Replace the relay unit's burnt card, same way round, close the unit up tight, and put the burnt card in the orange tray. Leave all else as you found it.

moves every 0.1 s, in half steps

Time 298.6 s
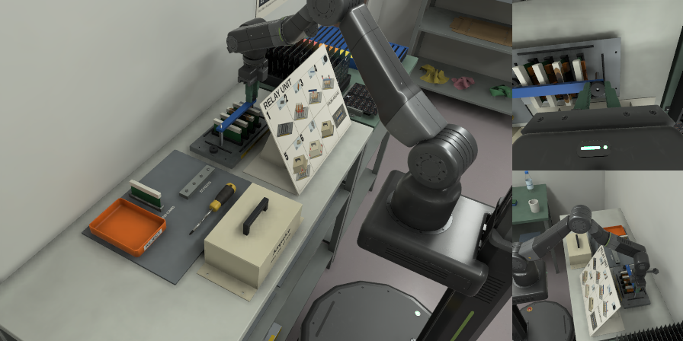C542 R509710569500600501544499590025e553599505

R503496497498396501500
R505496496497396499500
R503496497497396499500
R503496497497396499500
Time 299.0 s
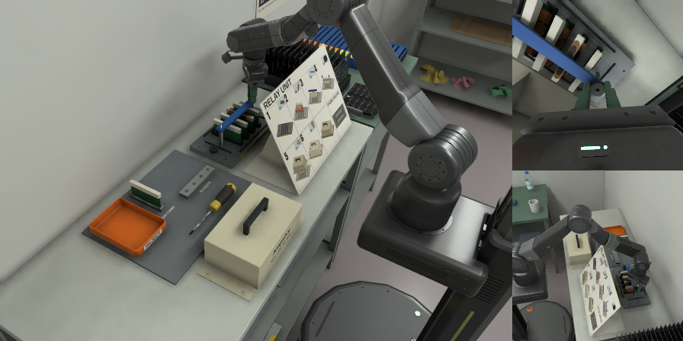C542 R509710568500600501478499597025e553598505

R503496497499396498500
R503496497500396500500
R504496499500396500500
R504496499499396498500
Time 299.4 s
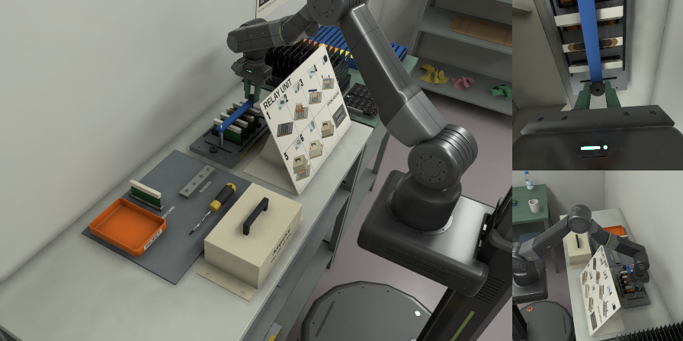C542 R509710568500600501411499546025e553598505

R504496499499396498500
R504496499500396500500
R502496499500396500500
R502496499500404500500
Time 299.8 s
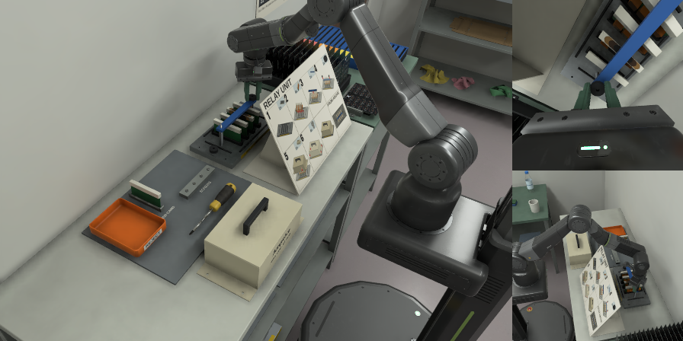C542 R510710568500600500402500480025e553598505

R501496497500440500500
R501496497500478500500
hold
hold
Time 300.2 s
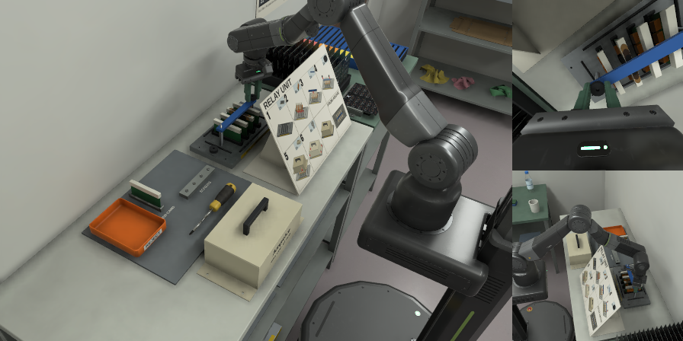C542 R510710568500600500416500446025e553598505

R501498497500500500510
R501498497500508500509
R501498497499546498500
R501498497499588498500
R502498499500608500500
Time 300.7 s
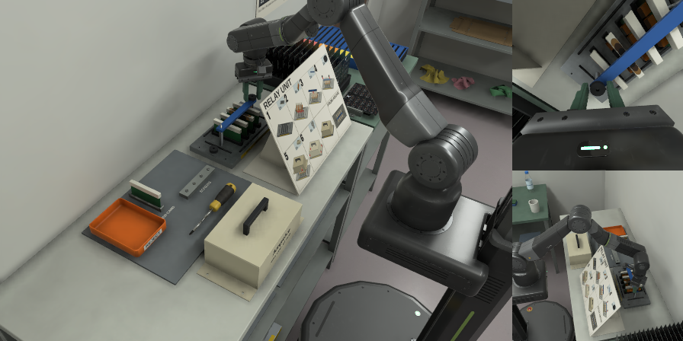C542 R510710568500600500403500476034e553599505

R502500499500610500500
R501498497500612500500
R501498497500612500500
R501498497502612499500
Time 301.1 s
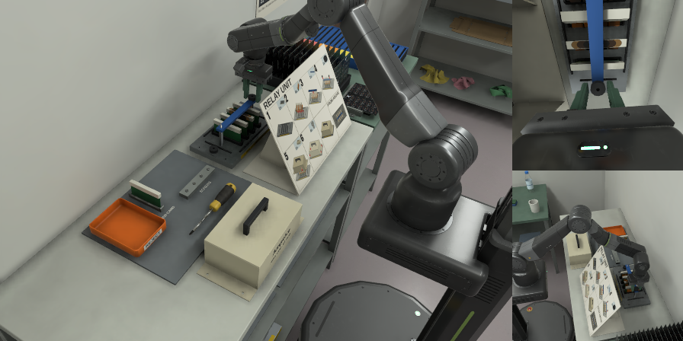C542 R510710568500600500417500556034e553598505

R501498497499612498500
R499498498500612500500
R502498499500612500500
R501498497500612500500
